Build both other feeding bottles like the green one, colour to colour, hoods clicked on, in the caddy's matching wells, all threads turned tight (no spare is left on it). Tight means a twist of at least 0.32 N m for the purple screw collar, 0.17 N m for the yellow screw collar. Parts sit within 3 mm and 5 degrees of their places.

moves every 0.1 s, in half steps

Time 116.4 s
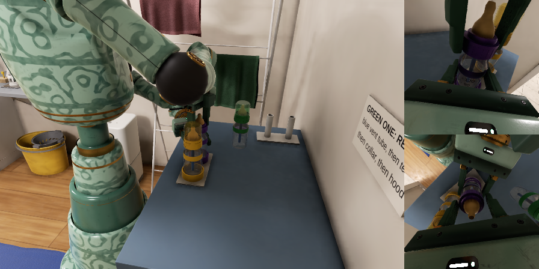C529 R500597432500600500558500581063e492535360 L501611429539522411408500460054e420570506

R499500498501434502500 L498500501
R500500500500404500500
R500500500500394500500
R500498500500390500500
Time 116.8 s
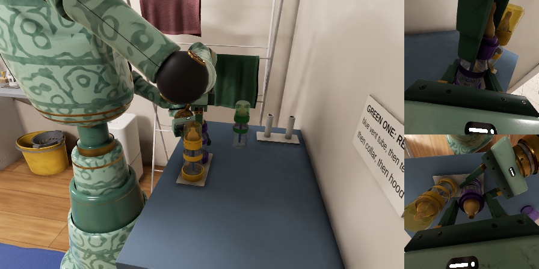C529 R500597432500600499493500600063e492535360 L500612429539522411408500460054e420570506

R500498500500390500500
R500500500501392502500e497504499
R500500500501392502500
R498500501500392500500
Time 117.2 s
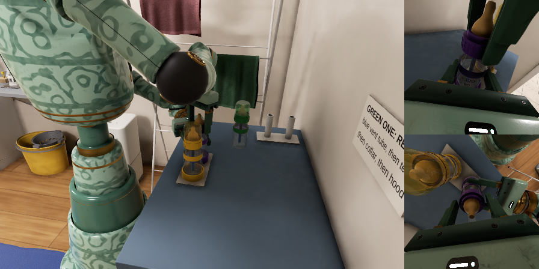C529 R501597432500600499423500564063e492535360 L500612429539522411408500460054e420570506

R498498501502392499500
R500498500500392500500
R500500500500392500500
R500500500501390502500
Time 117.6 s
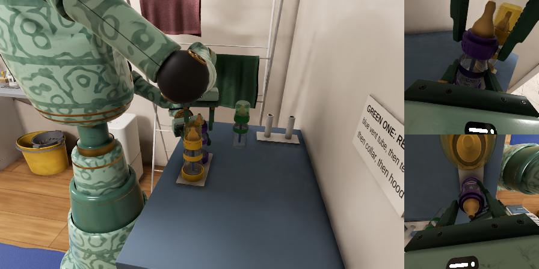C529 R500597432501600499401500489063e493534360 L500612429539522411408500460054e420570506

R500498500501390502500
R500498500500392500500
R500500500500392500500
R500500500500392500500
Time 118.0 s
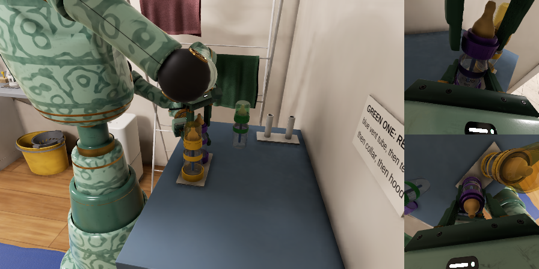C529 R501597432501600499439500421063e493534360 L500612429539522411408500460054e420570506

R500500500503392501500
R497500499503392501500e495504496
R497500499500390500500
R500498500500392500500
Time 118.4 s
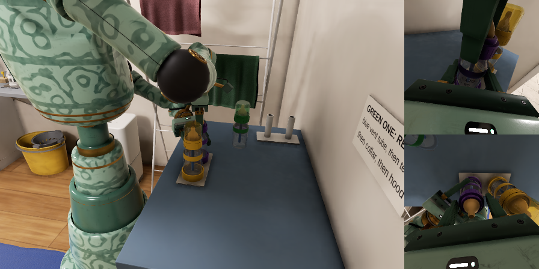C529 R500597432501600500515500401063e493534360 L500612429539522411408500460054e420570506

R501498502500392500500
R500500500501392502500
R499500498501392502500
R499500498502416499500
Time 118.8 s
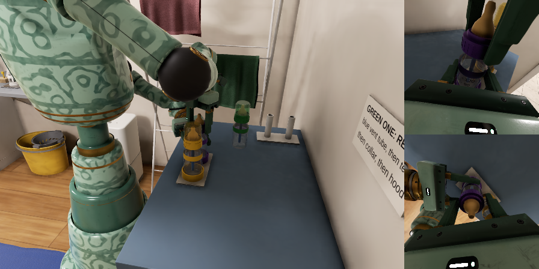C529 R501597432500600500580500440063e493533360 L500612429539522411408500460054e420570506

R498498501502458499500
hold
hold
R500500500500500500484
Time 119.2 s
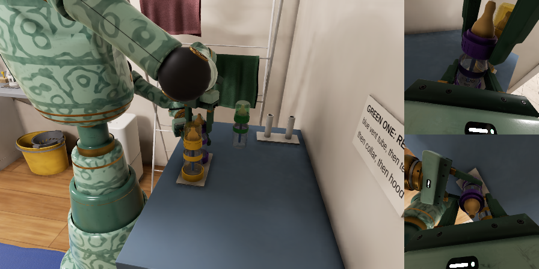C529 R500597432500600501586500449061e493533360 L500612429539522411408500460054e420570506

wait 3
R500500500500500500494
hold
hold
R500500500500524500500
R500502500500564500500
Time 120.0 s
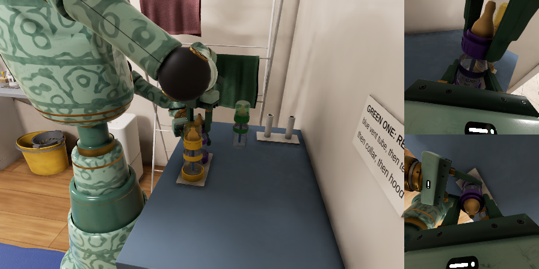C529 R501597432500600501582500443052e493533360 L500612429539522411408500460054e420570506

R500502500498594501500
R500502500497604499500
R500502500497604499500
R499502498500604500500
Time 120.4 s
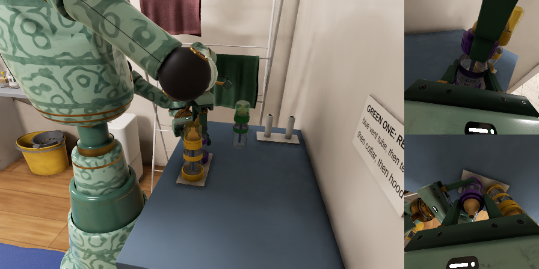C529 R501597432501600500525500403052e494533360 L500612429539522411408499460054e420570506

R499502498500604500500
R499500498498606501500
R500500500498606501500
R500502500498604501500
